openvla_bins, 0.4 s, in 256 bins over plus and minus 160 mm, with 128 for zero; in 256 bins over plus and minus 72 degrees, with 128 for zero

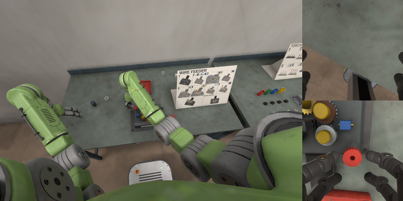R -111 30 807, 0 53 85, -98 14 -10, 37, tips 19 -26 147, 18 27 146, -18 25 147, -18 -25 146. L -472 115 664, 0 53 85, 80 -51 32, 126, tips 18 74 147, 18 -74 147, -18 -74 147, -18 74 147. Base. Head -8 58. Camera 830, 0 -53 -85

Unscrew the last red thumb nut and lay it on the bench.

135 130 127 128 158 176 74 128 128 128 128 128 128 128 128 128 128 128 128 128 128 128 128 128 128 255 128 128 128 128 128 128 128 128 128 128 128 128 128 128 128 128 128
